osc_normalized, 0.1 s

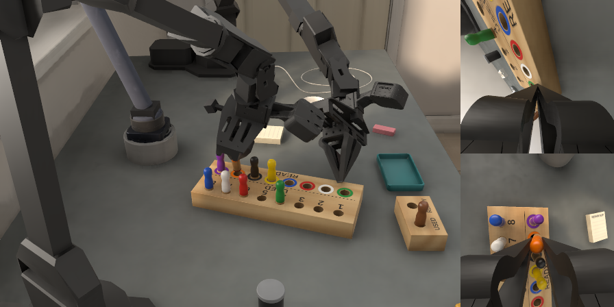R 187 -115 76, -18 32 -93, 20 94 29, 12. L 356 -115 42, 4 -82 -57, 50 51 -70, 0. Camera 294 -779 494, -15 84 -53, 99 14 -5

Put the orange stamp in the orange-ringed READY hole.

[0.001, -0.004, -0.015, -0.010, 0.000, 0.003, 0.93, 0.000, 0.000, 0.000, 0.000, 0.000, 0.000, 1.00]
